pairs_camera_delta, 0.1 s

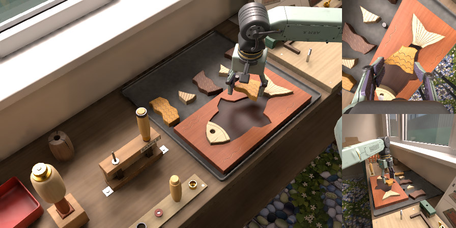R 216 -73 1075, 9 57 81, 95 19 -24, 72. Base. Camera 876, -7 -64 -76

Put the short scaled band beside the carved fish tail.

position x=+25 y=+10 z=+5 rotation rx=+0.1 ry=+3.6 rz=+3.5 grip=-6 | base forward=+0 left=+0 turn_left=+0.0
